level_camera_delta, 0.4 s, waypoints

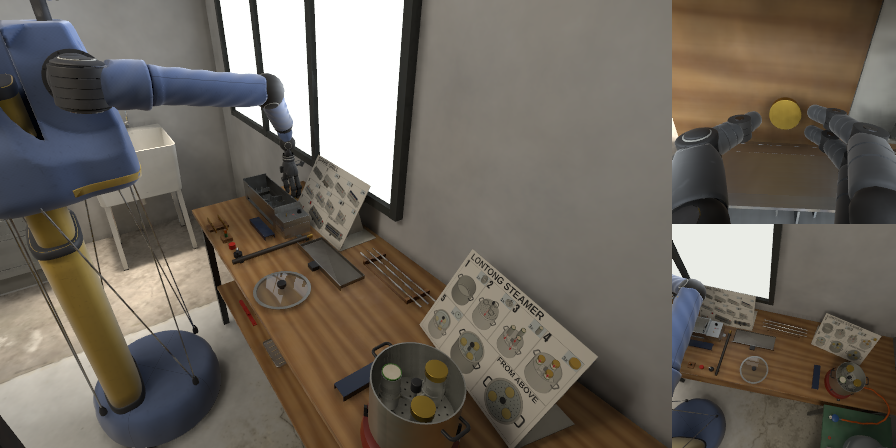R -243 867 1770, -1 100 0, 54 0 -84, 59, tips 0 -42 177, 15 40 178, -15 40 178. Base. Camera 916, -1 51 86, 100 1 0

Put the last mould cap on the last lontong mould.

R498525500500500500486t500507500i500493500m500492500 B500500500
